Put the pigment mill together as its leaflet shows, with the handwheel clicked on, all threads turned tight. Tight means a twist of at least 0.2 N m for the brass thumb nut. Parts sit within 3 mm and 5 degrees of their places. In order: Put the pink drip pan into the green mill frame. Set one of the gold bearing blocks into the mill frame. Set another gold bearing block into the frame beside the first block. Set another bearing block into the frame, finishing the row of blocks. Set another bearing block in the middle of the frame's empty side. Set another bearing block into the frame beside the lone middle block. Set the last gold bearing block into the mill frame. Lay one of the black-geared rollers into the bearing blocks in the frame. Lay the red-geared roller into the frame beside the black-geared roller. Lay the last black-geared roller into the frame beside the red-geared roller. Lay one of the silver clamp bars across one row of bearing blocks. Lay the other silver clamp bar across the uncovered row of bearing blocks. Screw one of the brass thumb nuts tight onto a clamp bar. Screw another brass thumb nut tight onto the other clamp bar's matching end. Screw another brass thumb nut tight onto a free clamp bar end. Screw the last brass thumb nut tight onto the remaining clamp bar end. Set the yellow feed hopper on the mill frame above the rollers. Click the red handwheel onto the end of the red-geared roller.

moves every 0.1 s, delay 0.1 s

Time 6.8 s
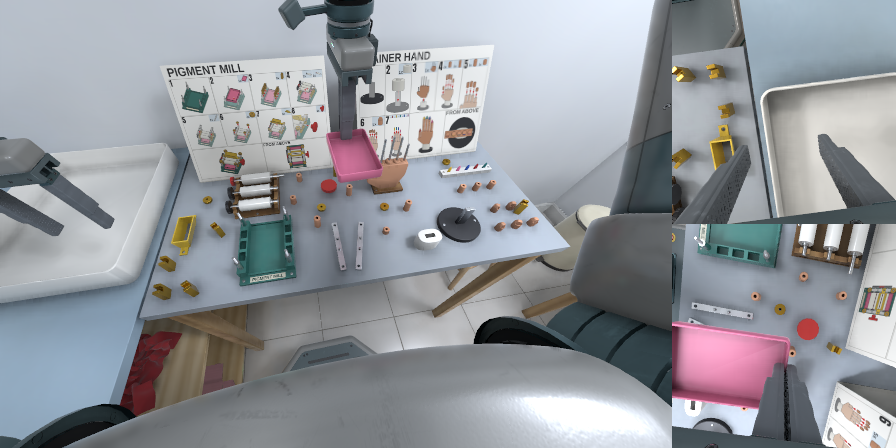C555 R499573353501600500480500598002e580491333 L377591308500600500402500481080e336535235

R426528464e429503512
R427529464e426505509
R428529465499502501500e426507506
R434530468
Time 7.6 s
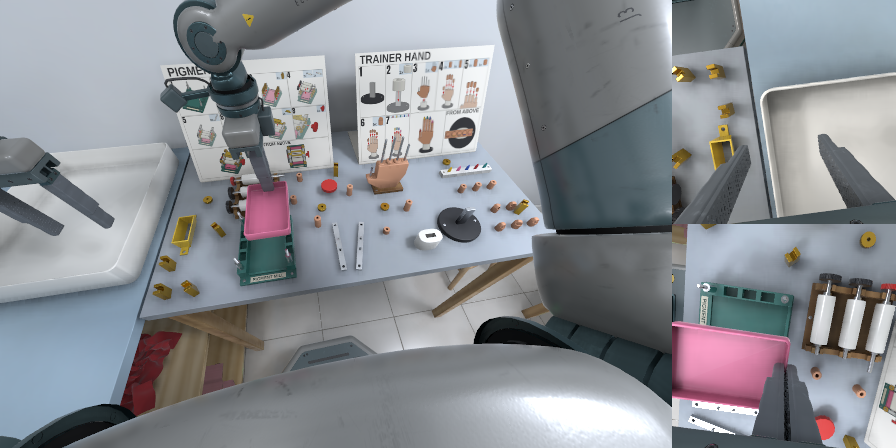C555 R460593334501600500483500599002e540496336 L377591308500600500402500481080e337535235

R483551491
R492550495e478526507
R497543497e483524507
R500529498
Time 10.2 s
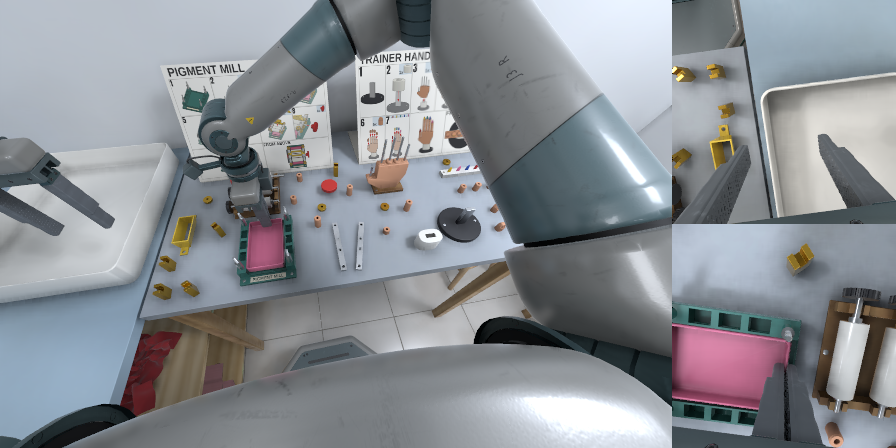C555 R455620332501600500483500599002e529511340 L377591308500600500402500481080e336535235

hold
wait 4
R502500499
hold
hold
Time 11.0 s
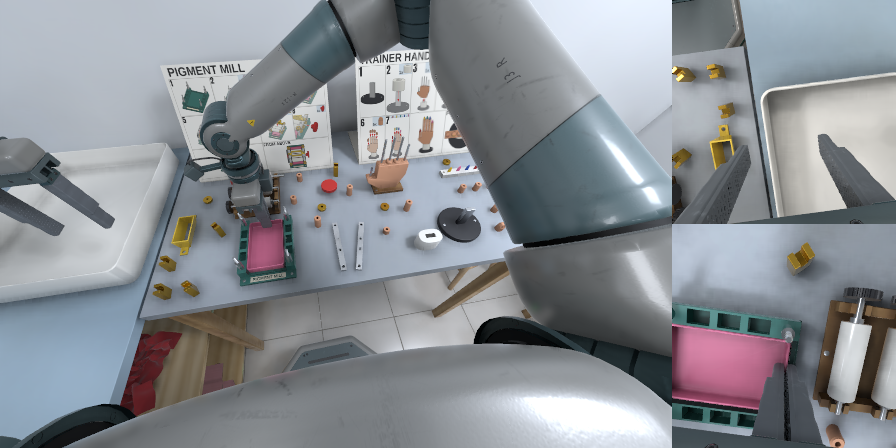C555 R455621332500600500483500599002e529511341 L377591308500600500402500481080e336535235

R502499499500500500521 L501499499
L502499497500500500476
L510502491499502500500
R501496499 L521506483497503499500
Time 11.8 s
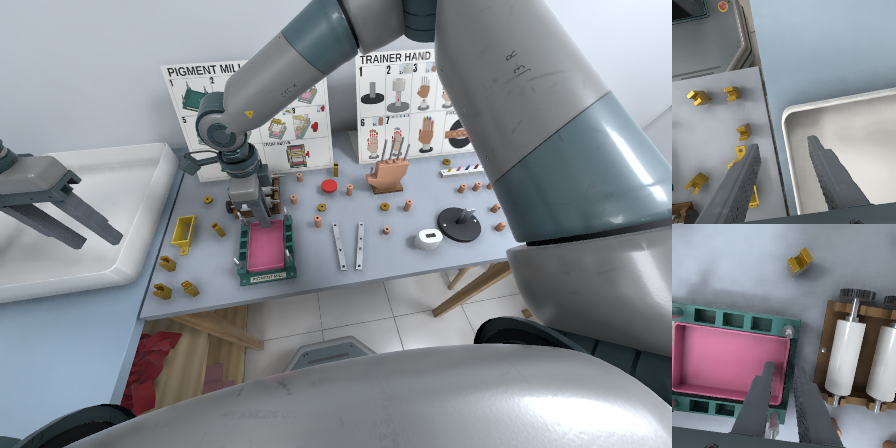C555 R456614332501600500483500599023e531507339 L390595299500600492401500488056e337535238

R529448501500498500500 L551523462490508499500
R545458502500496500500 L544525467492506499500
R562473504500494500500 L534527475494504499500
R574485505500492500500 L524527483
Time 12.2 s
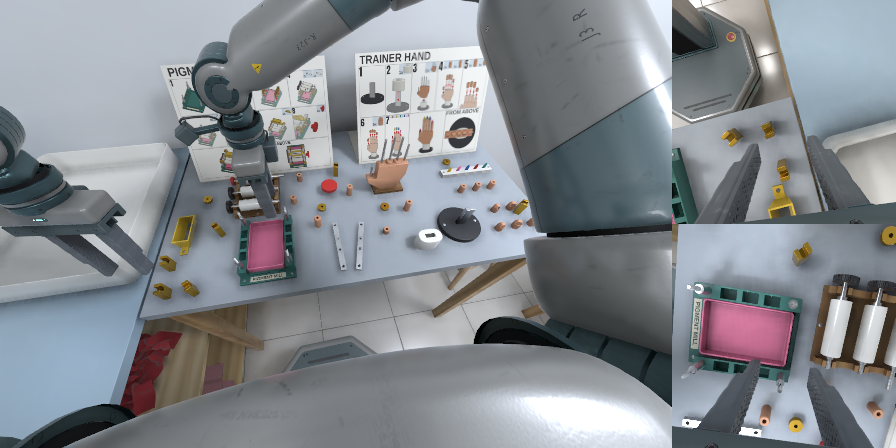C555 R469599333500600500479500598056e545498338 L405604288500599483400499496056e339534246

R582494505500491500500e578495501 L514519490499501499500
R586499505500491500500e583500498 L507511494
R588501505500491499500e585503494
R590501505500491499500e588508489
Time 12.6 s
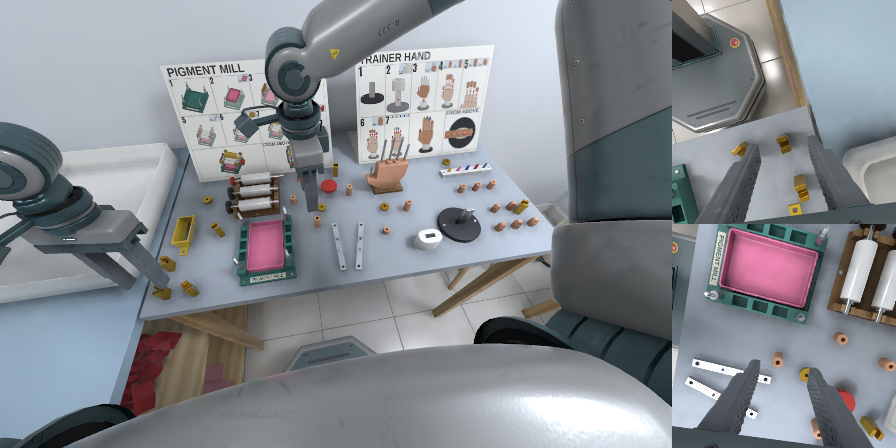C555 R492598335499600501470499595056e570496338 L407608286501598483400500496056e339535248

R590502505499490499500e589511484
R591502505499490499500e590515478
R590502505500490499500e590518472
R590502505500491499500e589522466
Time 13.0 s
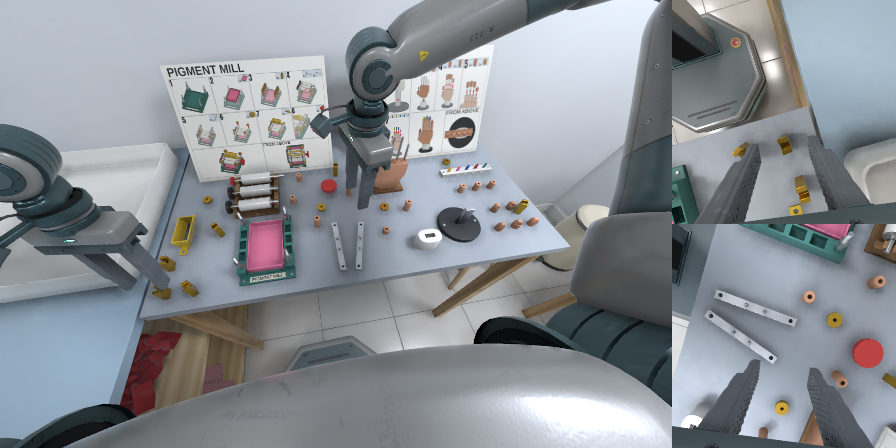C555 R523599338499600500459499591056e599500332 L407608286501598483400500496056e338536248

R590502505500491499500e588526460
R590502505500491499500e587538456
R590502505500491499500e585547451
R591502506500491499500e579548445
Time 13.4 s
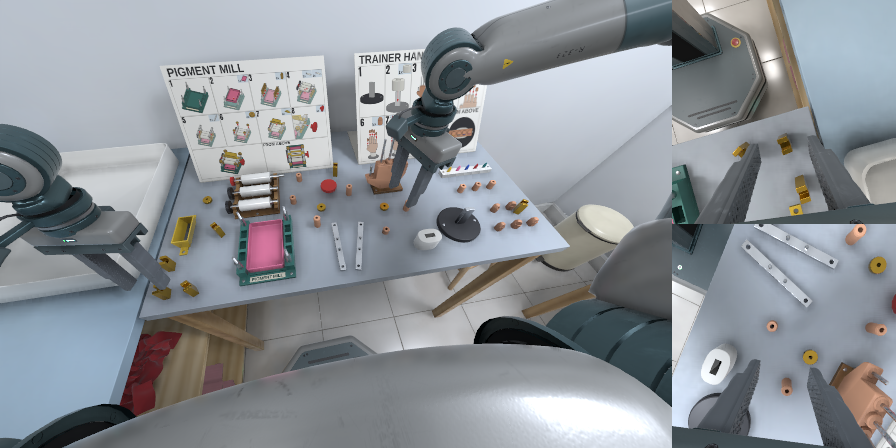C555 R546600339499600500451499587056e627511319 L407608286501598483400500496056e338536248

R591502506500491499500e570548441
R591502506500490499500e562554440
R590502505500490499500
R591502506500491498500
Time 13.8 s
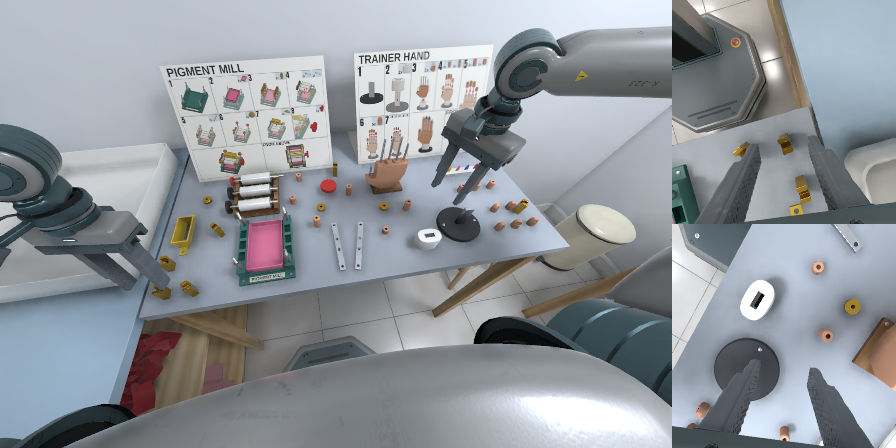C555 R574600342498600500442499582056e648527300 L407608286501598483400500496056e338536248

R591502506500491498500
R590502505500491498500
R586502505500491498500
R581503504500492498500
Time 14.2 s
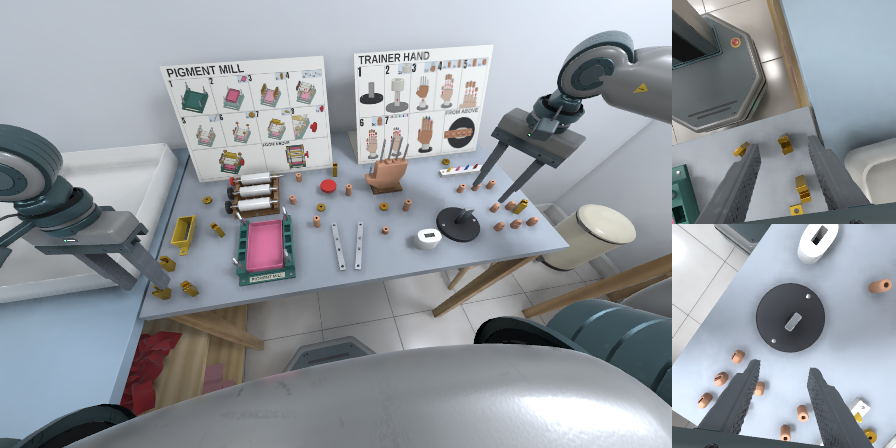C555 R601601344498600500435499576056e659542282 L407609286501598483400500496056e338536248

R573506504500493498500
R565509504500495499500
R552516503
R539521502
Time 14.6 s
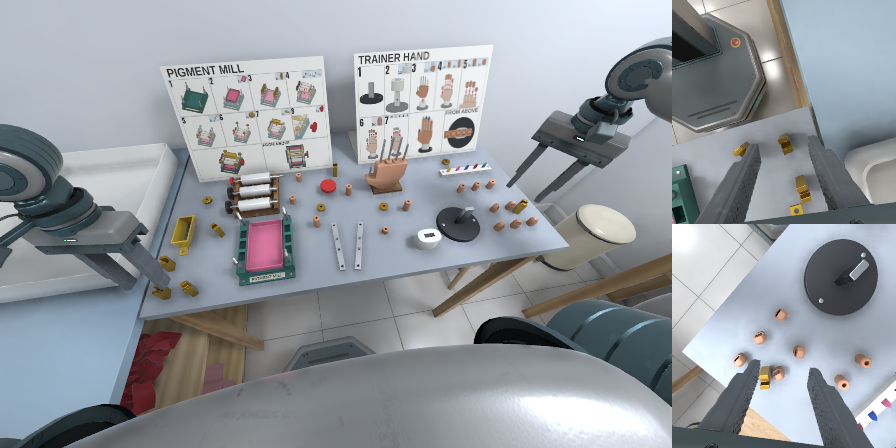C555 R621604346498600500430499571056e662549272 L407608286501598483400500496056e338536248

R524518501
hold
hold
hold
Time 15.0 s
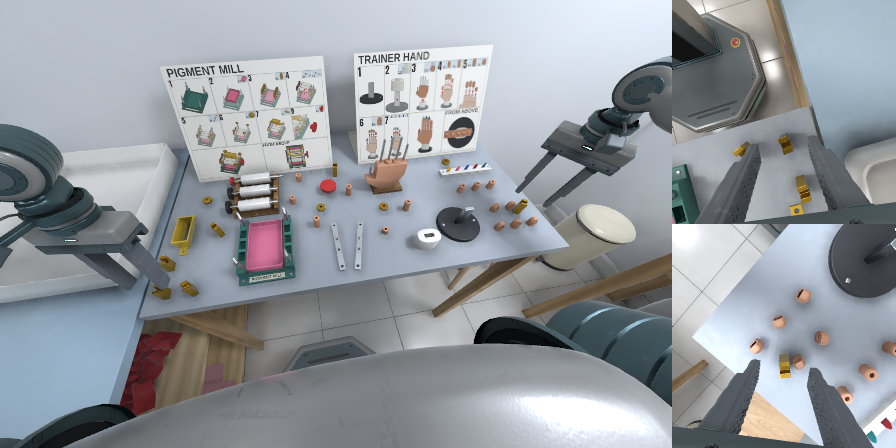C555 R627609346499600500430499571056e663551269 L407608286501598483400500496056e338536248

R501499499500500499500
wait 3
R498498499
L499500499
hold
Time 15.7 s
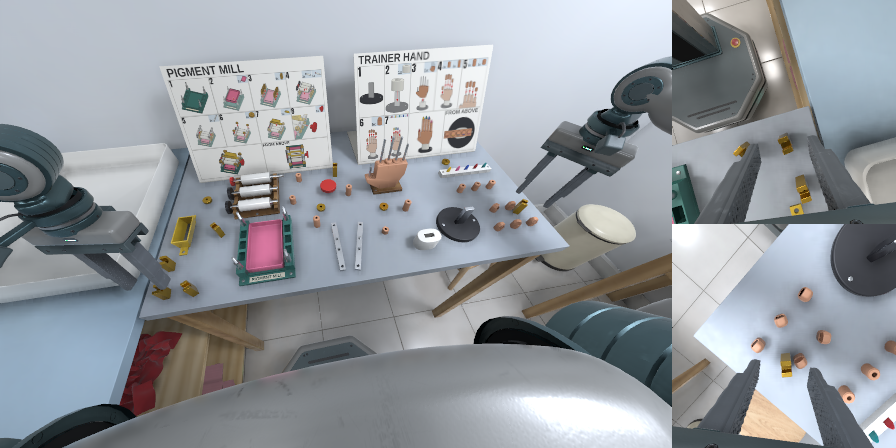C555 R627609346500600500430500571056e663551270 L407609286501598483400500496056e338536248

hold
hold
L499511499500492500476
L499521499500485500500
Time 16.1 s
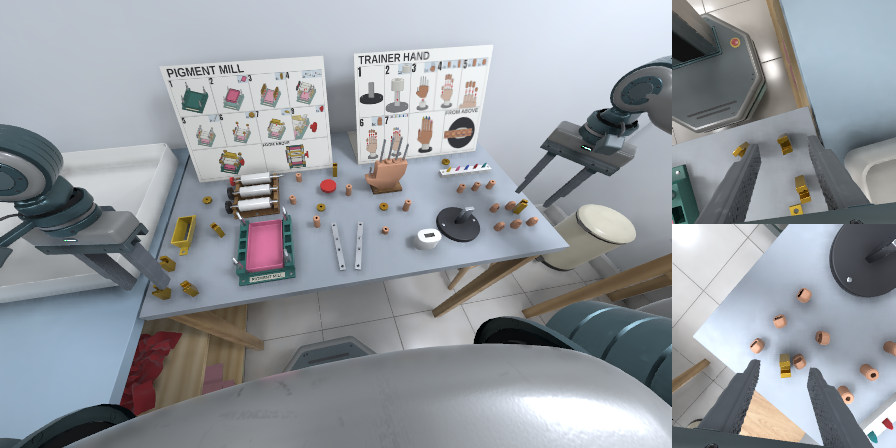C555 R627609346500600500430500571056e663551270 L406609286501598483400500495038e338536248

L499529498499479500500
L499529498500479500500
L499522498500485500500
L499514499
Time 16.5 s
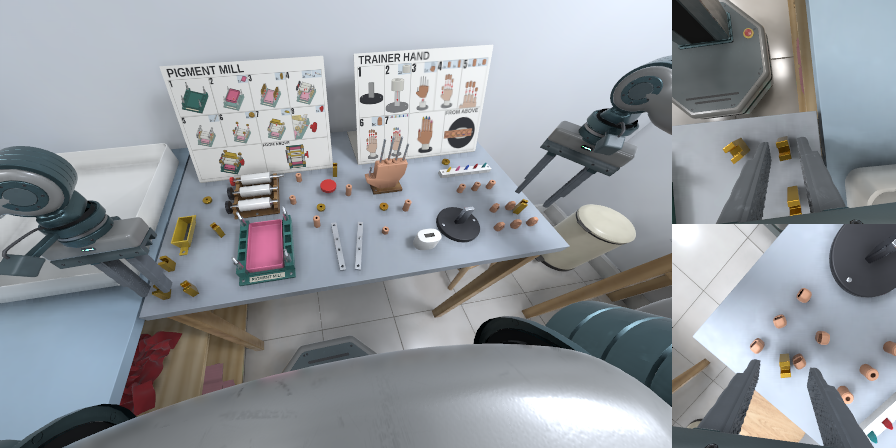C555 R627609346500600500430500571056e663551270 L406618286504598482403500474032e337540246

hold
hold
hold
L500500499
L500500499500500500468
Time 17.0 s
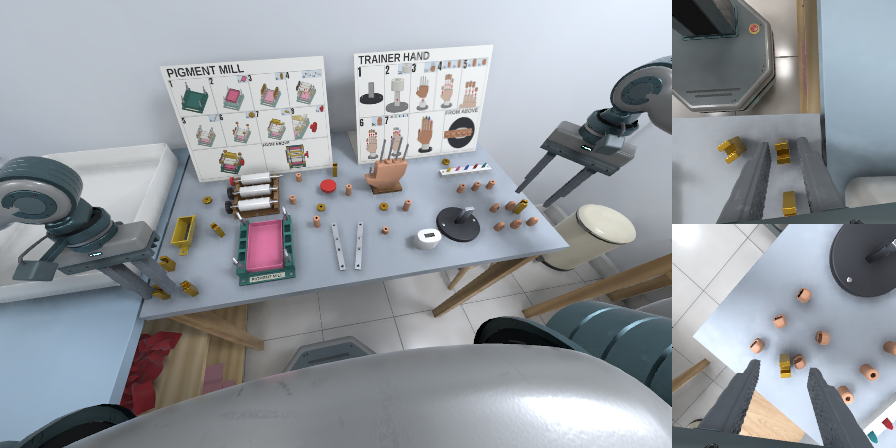C555 R627609346500600500430500571056e663551270 L406620286505598483404500472032e337541246

hold
hold
hold
L501493499e500493500
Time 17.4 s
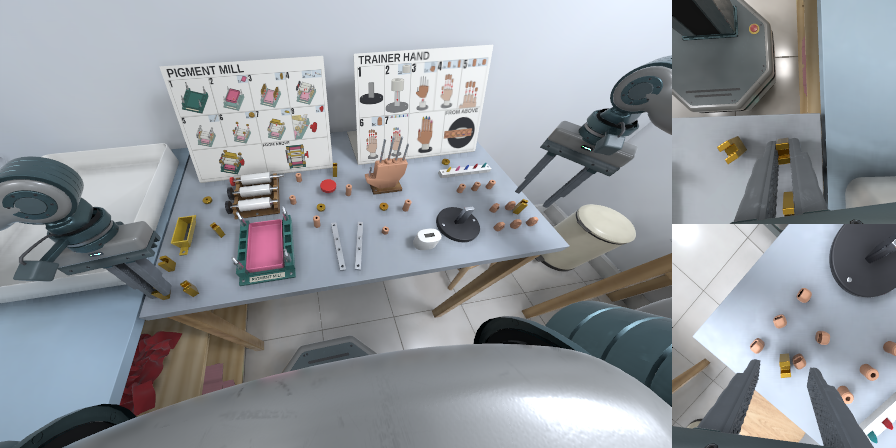C555 R627609346500600500430500571056e663551270 L406620286505598482404500472014e337541246

L502480500
L509466504
L519456509500502500500
L534456516500504500500
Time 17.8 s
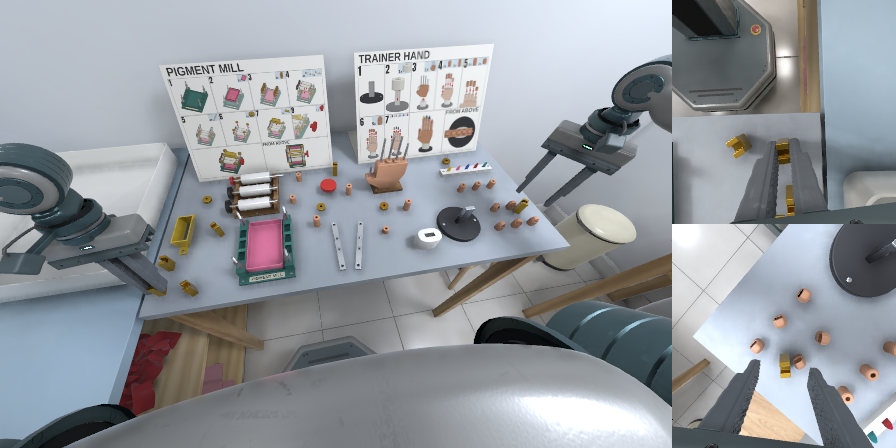C555 R627608346500600500430500571056e663551270 L408611287505598483404500472014e338536248

R500499500 L549463524500505500500e526467562
L560476530500505499500e538469576
L567490533500505499500e545475582
L568502533500505499500e550485581
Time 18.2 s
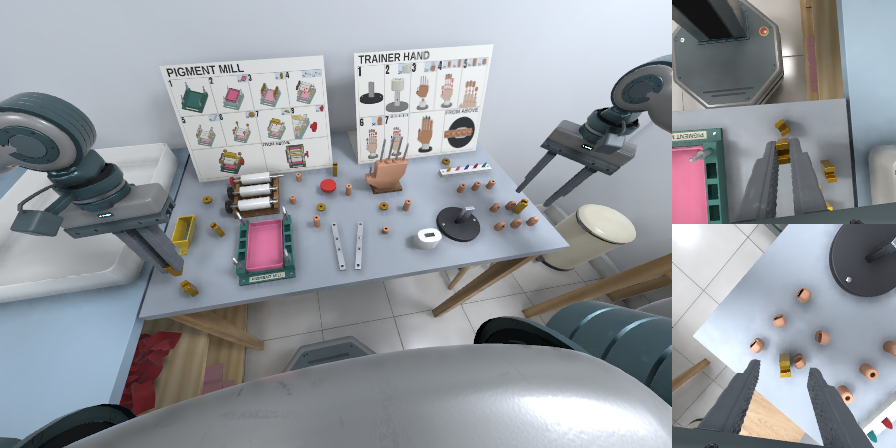C555 R627608346500600500430500571056e663551270 L424603296503598482403499477014e347527269

L565510531500505499500e552492575
L554517525500504499500
L539521518
L524521511
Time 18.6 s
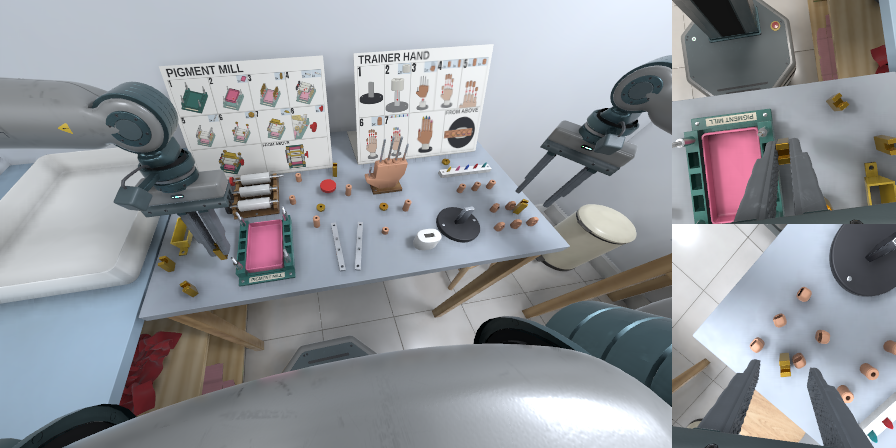C555 R627609346500600500430500571056e663551269 L443608305502598481402499482014e361525290

hold
hold
hold
hold
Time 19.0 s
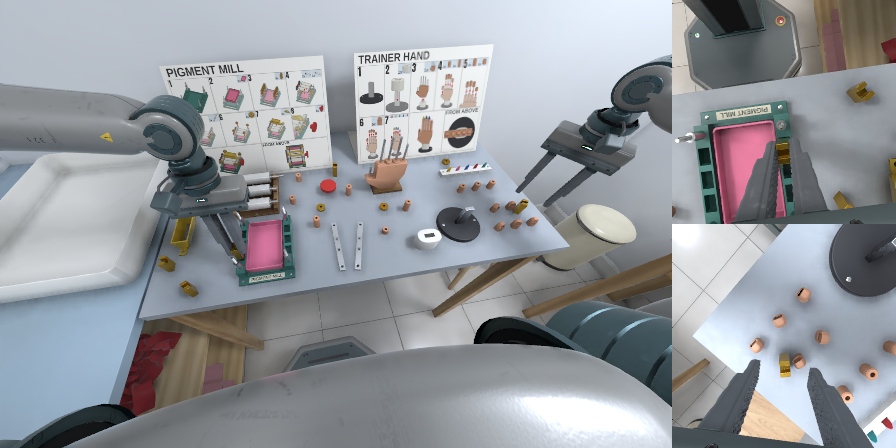C555 R627608346500600500430500571056e663551269 L445610306503598482402500482014e364528293

L499500499
R499499499
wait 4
L499500498
L498500498501501500500
L498502498
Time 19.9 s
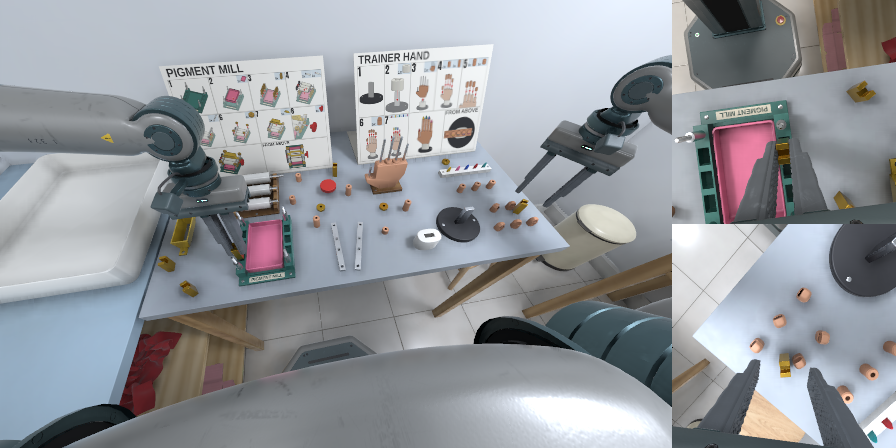C555 R627609346500600500430500571056e663551269 L445611306503598482402500482014e363528293

L498503498
L499505499
L499507499
L500507499
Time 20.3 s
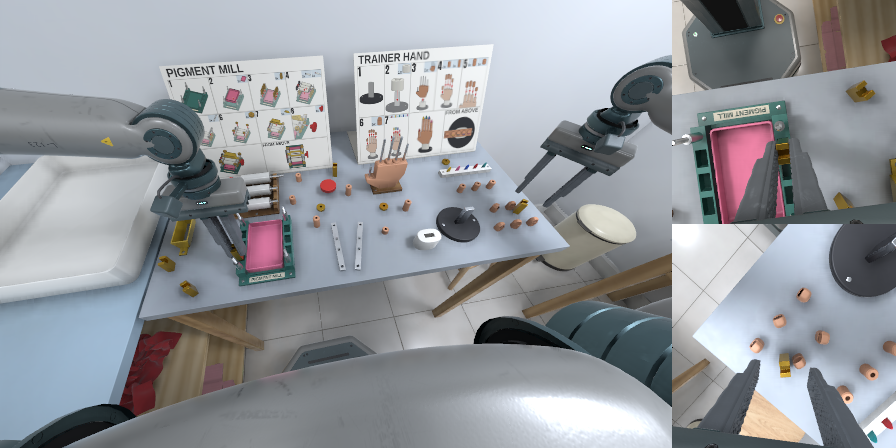C555 R627609346500600500430500571056e663551269 L445612306503598483401500483014e363529293

L500508499
L499507499
L499506499
hold
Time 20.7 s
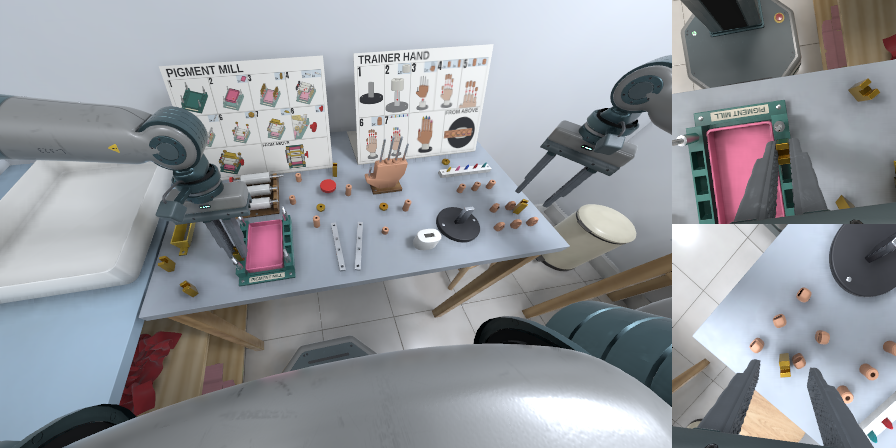C555 R627609346500600500430500571056e663551269 L445614306503598483401500483014e363531293

hold
hold
L499500498500500500510
L499499498
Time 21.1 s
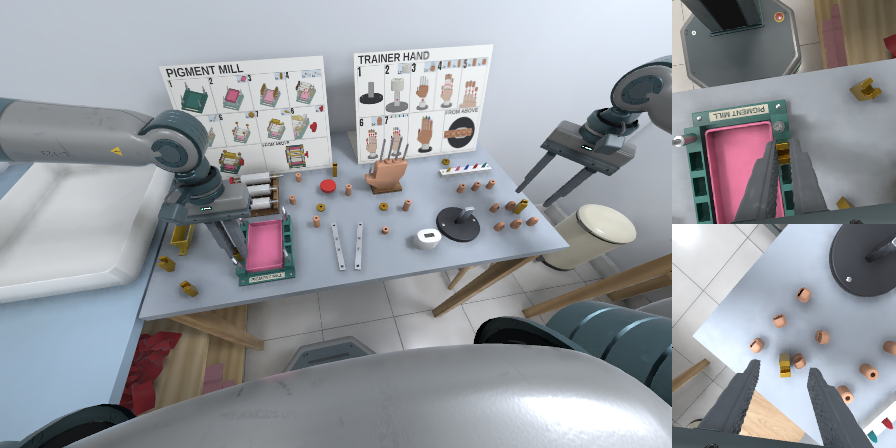C555 R627609346500600500430500571056e663551269 L445615306503598483401500483017e363531294

hold
L499496499
L499485499
L498471498500498500500e498481493
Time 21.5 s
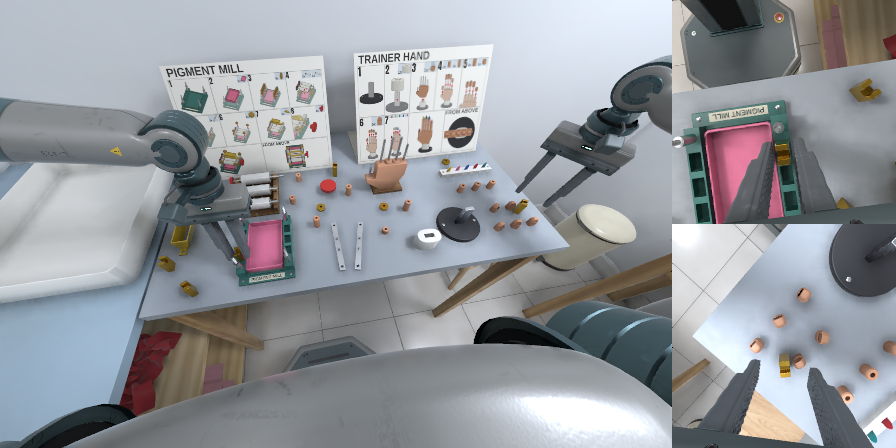C555 R627609346500600500430500571056e663551269 L445615306503598482401500483024e363530293

L493457494498490499500e490474481
L484451486496480499532
L469464475493469497500
L456484466492461496500
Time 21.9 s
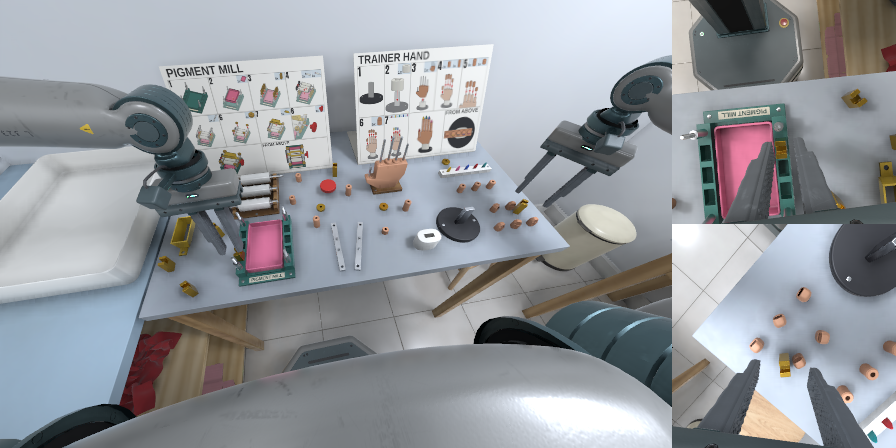C555 R627609346500600500430500571056e663551269 L441601303507598481406500467054e358523284

L448506461491456494500
L448521461491455494500e446534407
L456525466492461494500
L467522473494469495500
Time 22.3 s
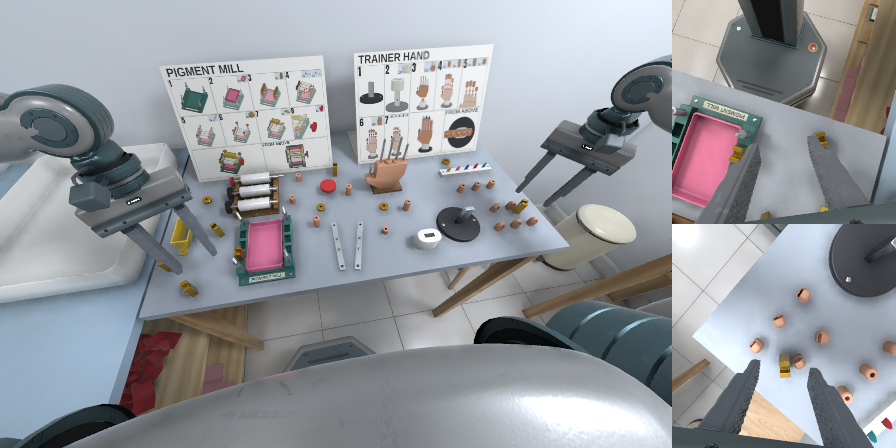C555 R627608346500600500430500571056e663551270 L427604293521595479427501432056e341532257

L480515483496481497500
L489508491498490499500
hold
hold
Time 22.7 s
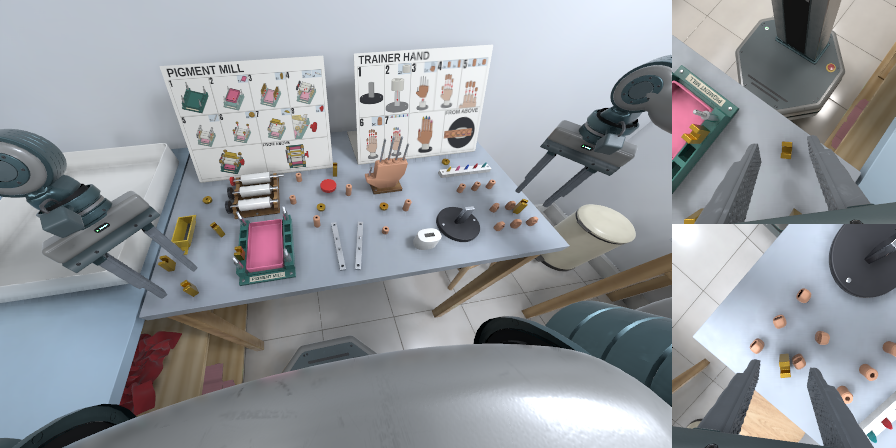C555 R627608346500600500430500571056e663551270 L421608288529594480443500418056e337537246

hold
hold
L499510499500508500476
L499520499500516500500
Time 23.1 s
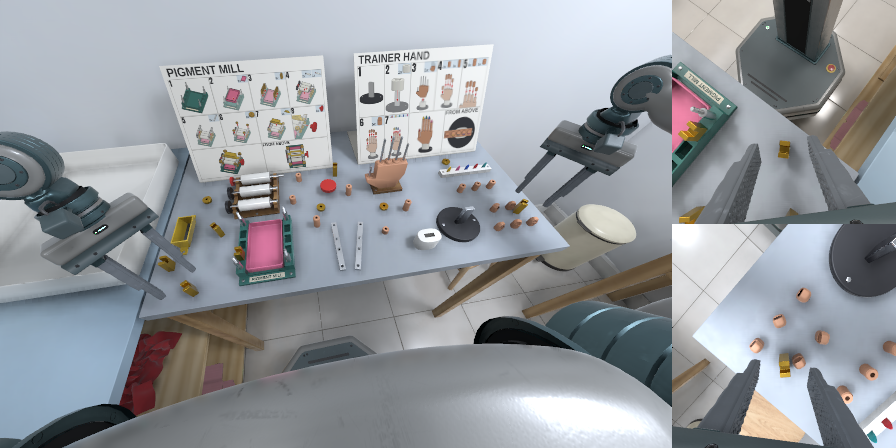C555 R627608346500600500430500571056e663551270 L421609288529594480443500418038e337537246

L499528499500522500500
L500528500500522500500
L500521499500516500500
L500513499
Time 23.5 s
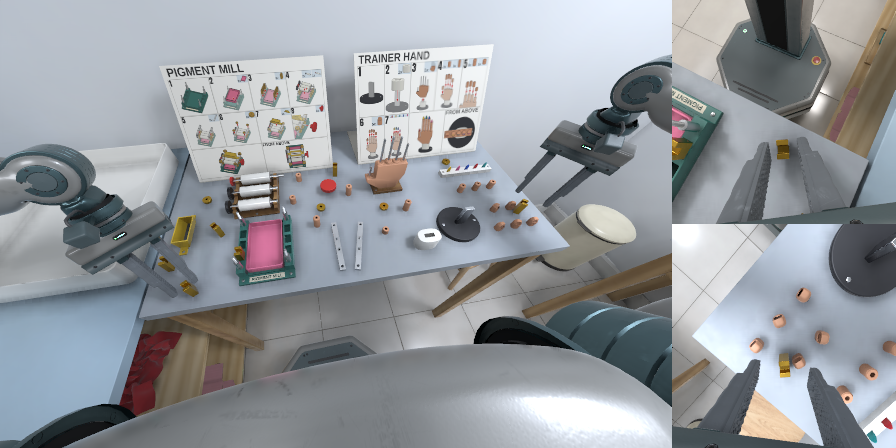C555 R627608346500600500430500571056e663551270 L421617288524593473426500432032e339540253

hold
L499502499501501500468
hold
hold
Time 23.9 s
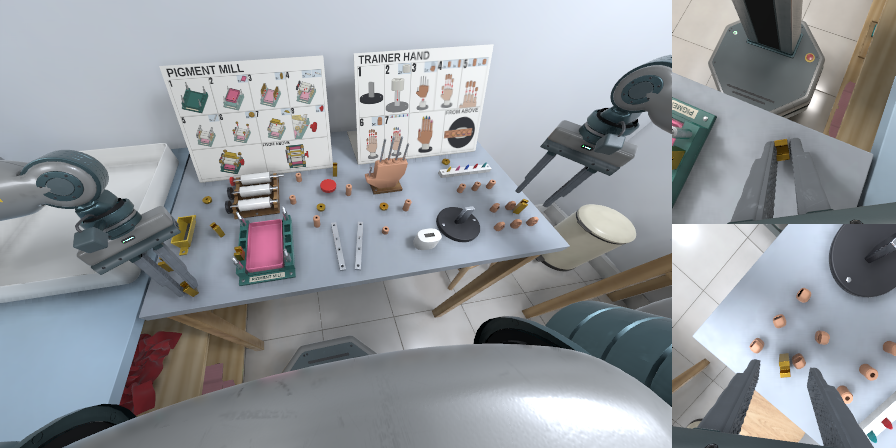C555 R627608346500600500430500571056e663551270 L420619288523594473424500435014e339540254

hold
L500498500
L503488503500502500500e504489508
L508474508500505500500
L517461518500512500500
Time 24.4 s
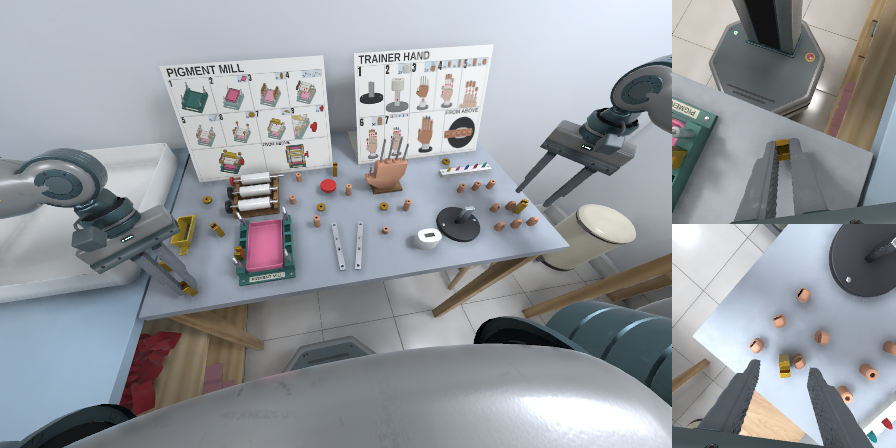C555 R627608346500600500430500571056e663551270 L421616289523594473423500436014e340538256

L526452528500518500500
L535448537500524500500
L540450543500527500500e546466572
L544461547500528500500e553471574
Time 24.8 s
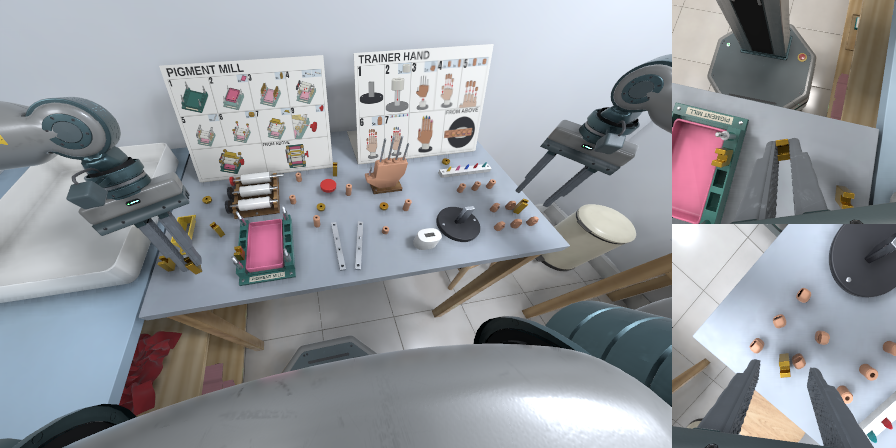C555 R627608346500600500430500571056e663551270 L430601299516594469411500454014e349528273

L545478547500527500500e556481571
L537505538500522499500e547498558
L526527526500516499500e534512543
L513539514501509499500
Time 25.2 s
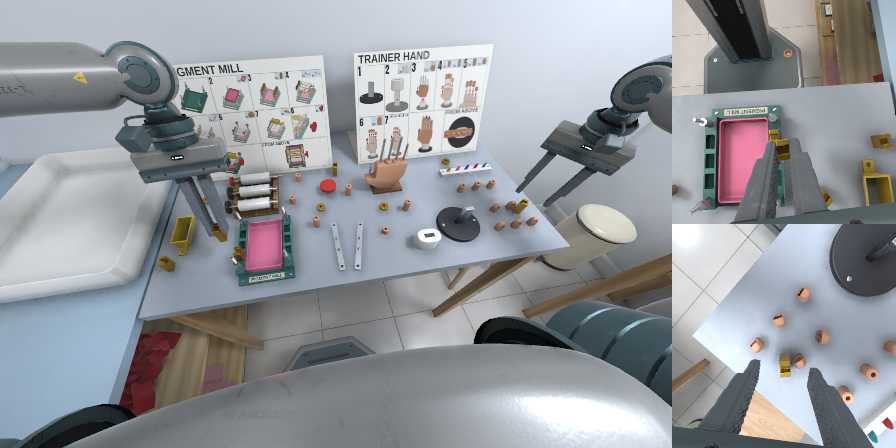C555 R627609346500600500430500571056e662551269 L442599312507593465402500479014e364525293

L505540506
L501529501501502500500
hold
L500506499
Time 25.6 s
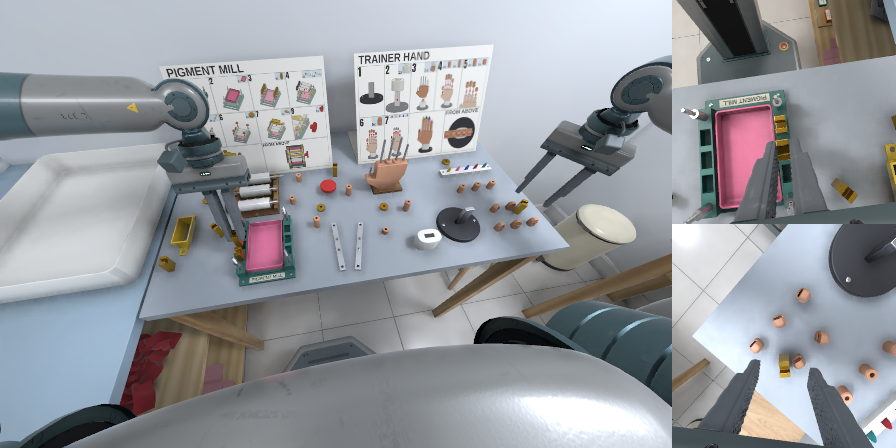C555 R627609346500600500430500571056e663551269 L444609314506593465402500483014e366531296

hold
hold
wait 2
L499501499
L499503499
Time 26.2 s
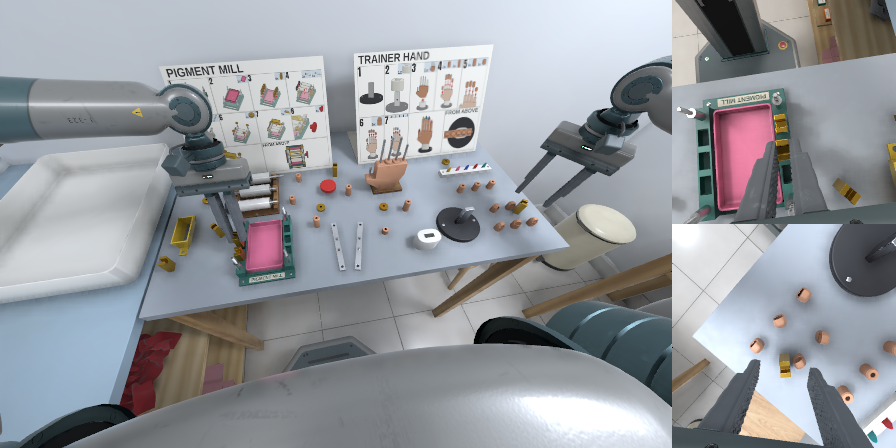C555 R627609346500600500430500571056e663551269 L444610314506594465401500483014e366531297

L499505499
L499506499
L499506499
L500507499
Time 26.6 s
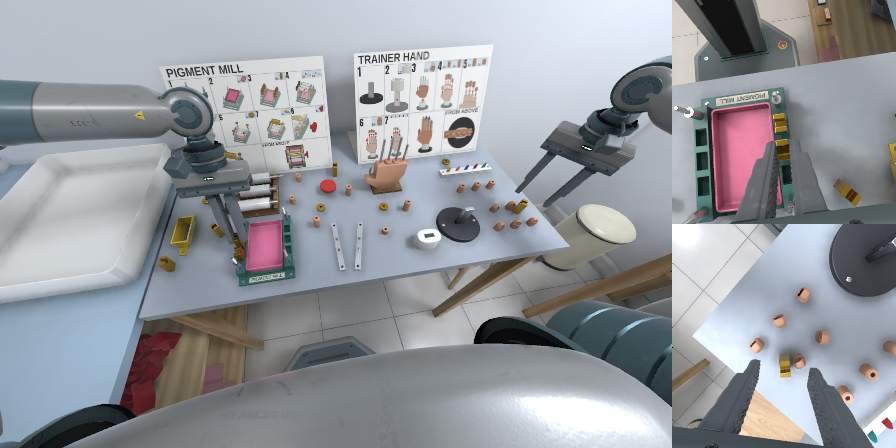C555 R627609346500600500430500571056e663551269 L443612314506593465402500483014e366533297

L499507499
L499507499
hold
hold
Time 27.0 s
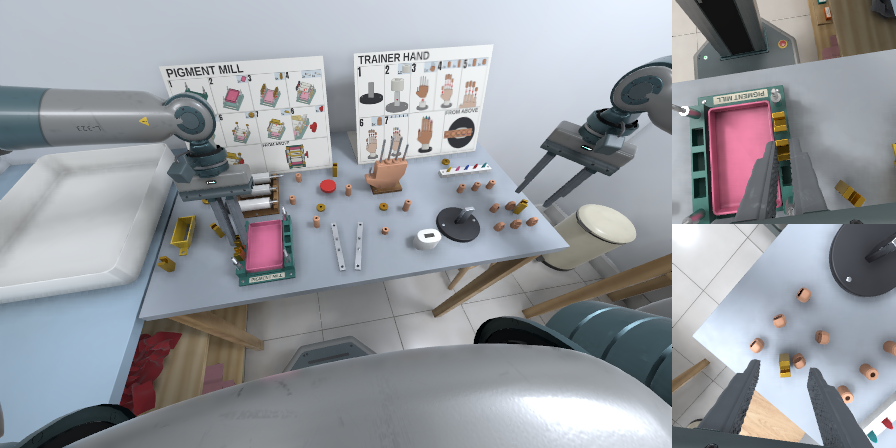C555 R627609346500600500430500571056e663551269 L443614314506593465401500483014e366534297

hold
L499500499501500500510
hold
L499499499
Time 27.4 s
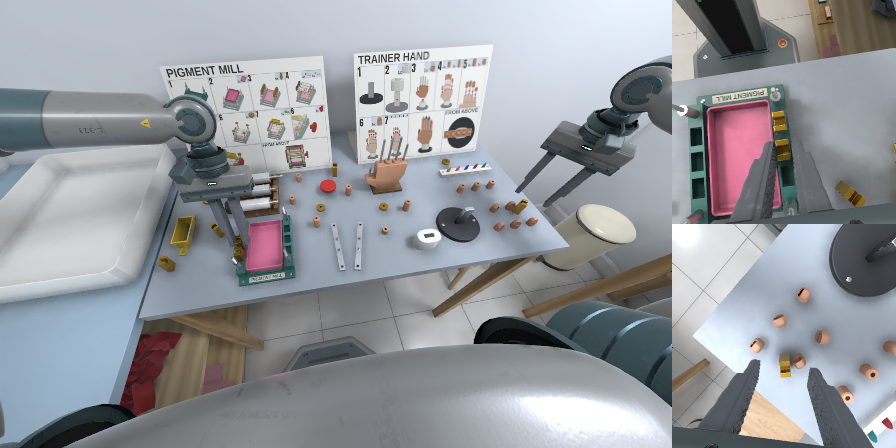C555 R627609346500600500430500571056e663551269 L443615314506594465402500483024e366534297

L499496499
L499484499
L498470498e499482495
L493456497502499500500e494473487
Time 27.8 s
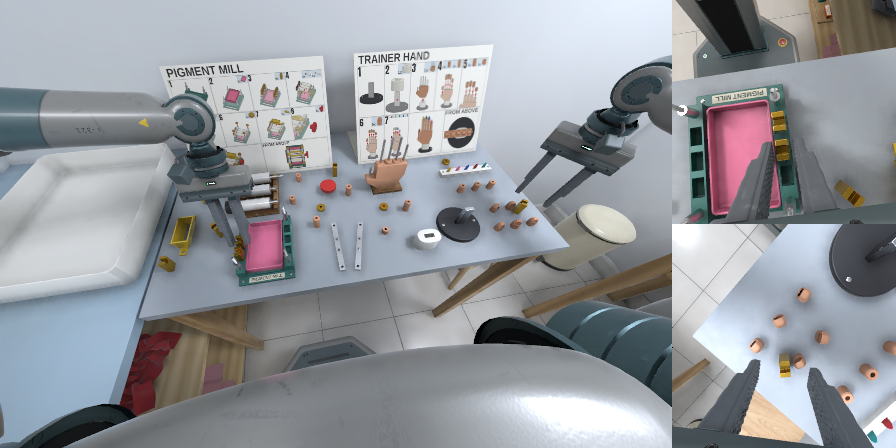C555 R627609346500600500430500571056e663551269 L443612314506594466402500483024e366532296

L485449495505499500508e487468477
L466458490510498501500
L448474485513497502500
L434498481515497503500
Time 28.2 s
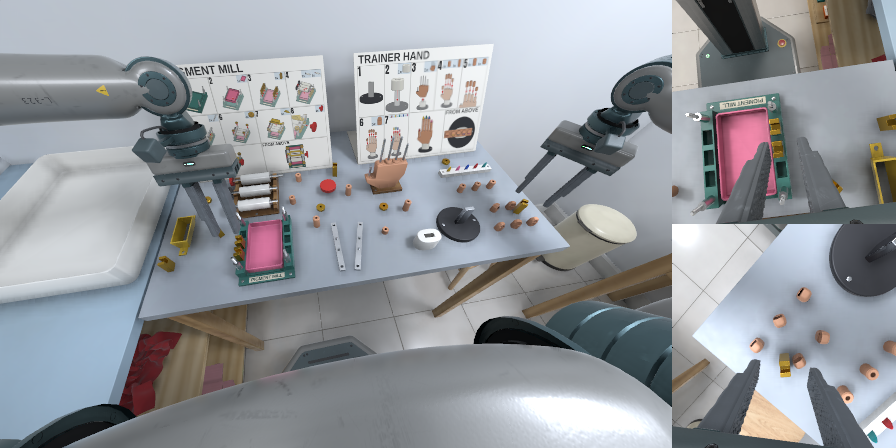C555 R627609346500600500430500571056e663551269 L437599312506596472402501481032e358524286

L428516479516497504500e449516426
L428528479516497504500e452524422
L432533480515497504500e458528422
L442530482513497503500
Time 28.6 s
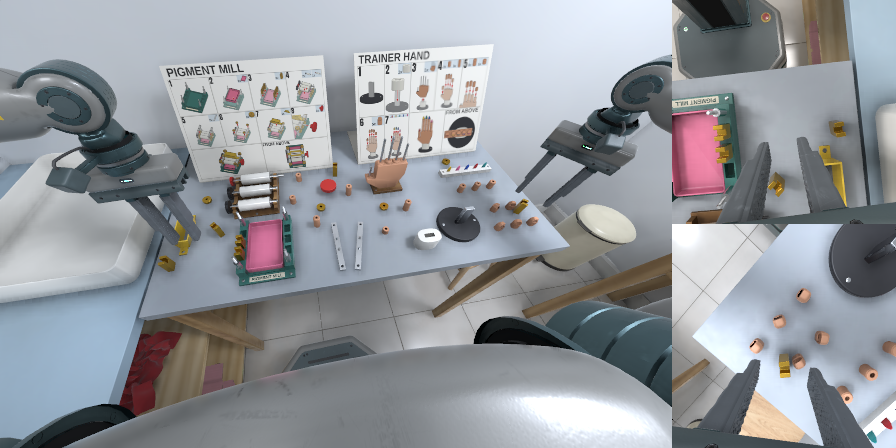C555 R627608346500600500430500571056e663551270 L416603307503599489402501478032e343530262

L454525486510498503500
L471516491507499502500
hold
L494503498
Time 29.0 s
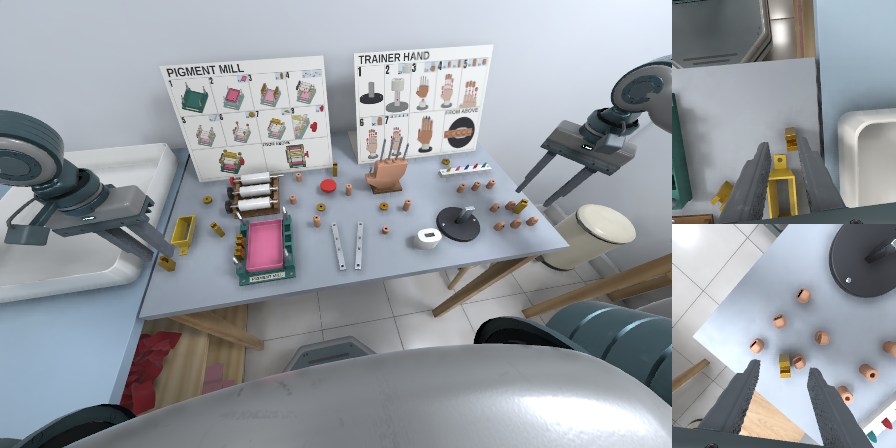C555 R627608346500600500430500571056e663551270 L403610303501600500403501476032e338537247

hold
hold
hold
L499509499
L499517499500500501500
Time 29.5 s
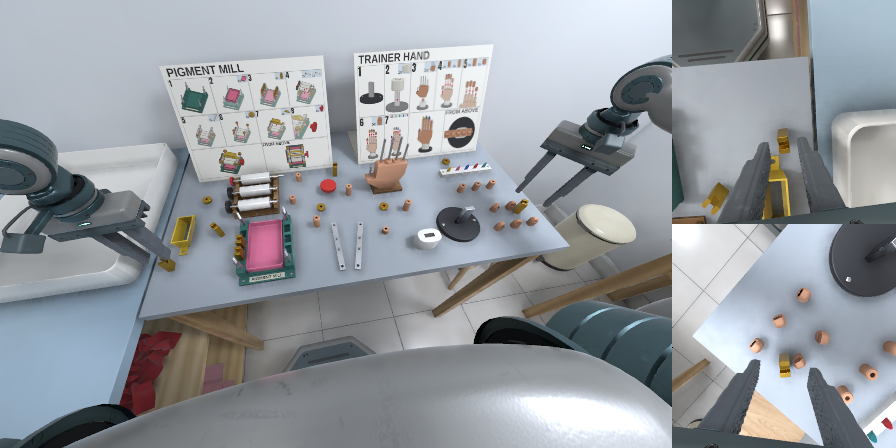C555 R627608346500600500430500571056e663551270 L402611302501600501403501476032e337537247

L500524499
L500523499
L500518499
L499511499500500500500
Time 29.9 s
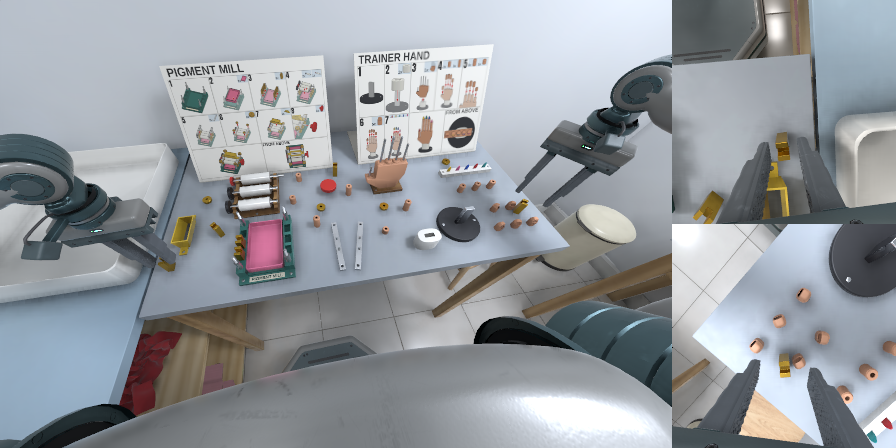C555 R627608346500600500430500571056e663551270 L402618303500600500403500476032e337540248

hold
L500502499500500500468
L500500499
hold
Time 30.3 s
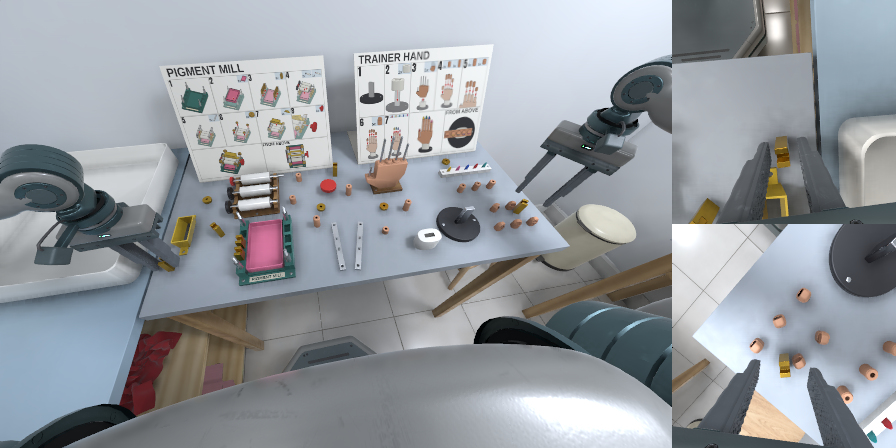C555 R627608346500600500430500571056e663551270 L402620302500600500403500476032e337541248

hold
hold
hold
L500497499
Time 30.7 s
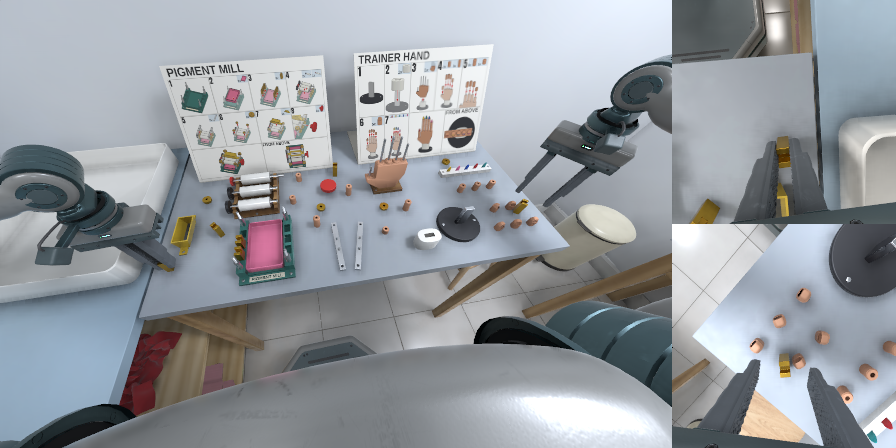C555 R627608346500600500430500571056e663551270 L402620302500600500403500476014e337541248

L503486501
L509472503e504484509
L522461510500501500500e510476525
L536456516e518469542
